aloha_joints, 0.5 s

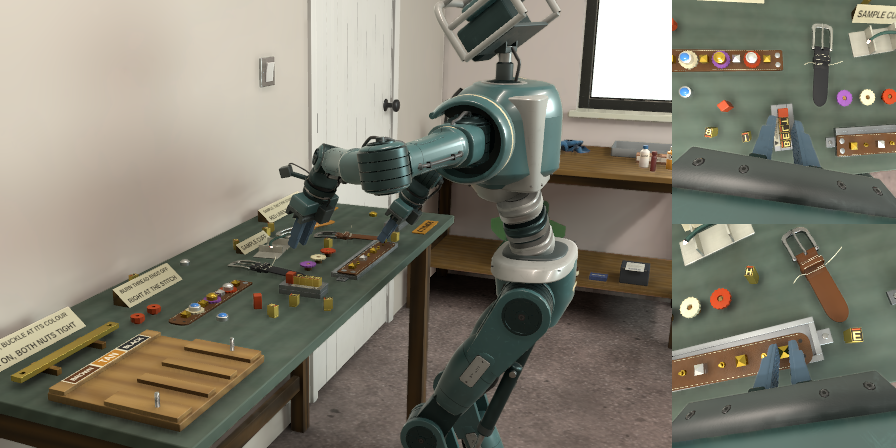R joints 55 32 -94 136 -160 101 99, 335 -83 42, 54 0 -84, -1 -100 0, 15. L joints 90 82 -101 133 -115 63 43, 399 290 125, 42 -11 -90, -25 -97 0, 23. Torso joints 404. Base. Camera -356 1813 632, 39 -88 -27, -92 -40 0
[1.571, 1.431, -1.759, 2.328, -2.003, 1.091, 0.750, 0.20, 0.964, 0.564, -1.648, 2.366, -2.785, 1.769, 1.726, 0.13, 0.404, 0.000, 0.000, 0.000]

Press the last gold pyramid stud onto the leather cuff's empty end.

[1.572, 1.430, -1.758, 2.327, -2.000, 1.092, 0.749, 0.20, 1.025, 0.557, -1.743, 2.337, -2.780, 1.714, 1.792, 0.00, 0.404, 0.000, 0.000, 0.000]
